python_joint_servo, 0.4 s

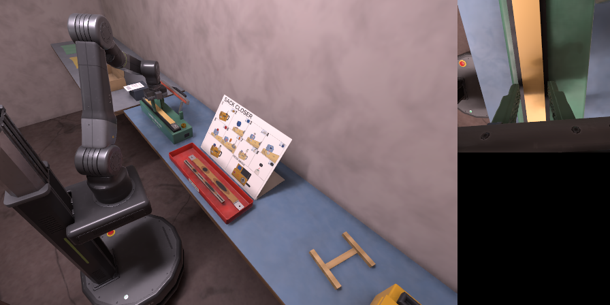R joints -56 37 84 0 59 -42, 393 380 111, 0 0 -100, 99 14 0, 37. Torso joints 412. Base. Camera 142 -732 787, 41 61 -68, 85 -52 4
arm.servo_j([-0.979, 0.645, 1.473, 0.001, 1.024, -0.737])
arm.gripper.move(0.037)
torso.move(0.412)
base.move(0.000, 0.000, 0.000)

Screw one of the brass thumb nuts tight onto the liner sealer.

arm.servo_j([-0.872, 0.549, 1.510, 0.000, 1.084, -1.299])
